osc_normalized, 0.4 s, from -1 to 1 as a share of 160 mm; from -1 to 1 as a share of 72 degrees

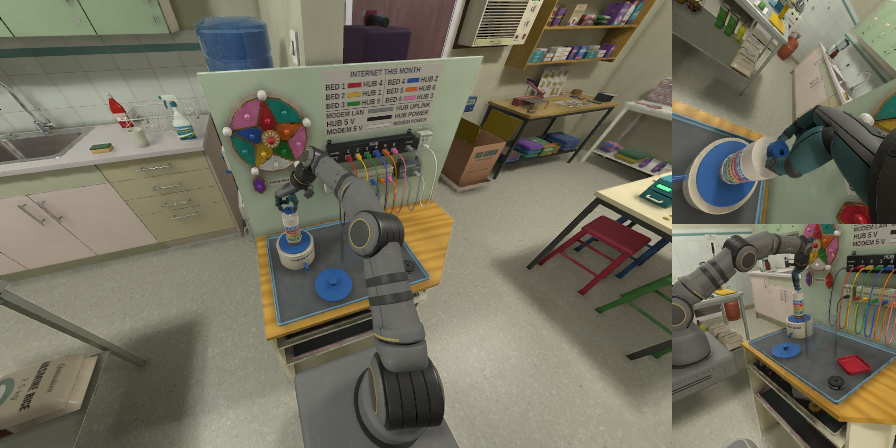R 627 108 266, 1 0 -100, 41 91 1, 14, tips 12 20 104, 14 56 105, 5 36 56. Base. Head -18 44. Camera 18 133 766, 68 -22 -69, -31 -95 0

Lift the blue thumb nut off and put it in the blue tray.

[0.000, 0.004, -0.001, 0.001, -0.001, 0.004, 0.99, 0.006, 0.000, 0.004, 0.000, 0.000, 0.000, 0.000, 0.000, -0.016, 0.000, 0.000, 0.000, 0.000, 0.000]
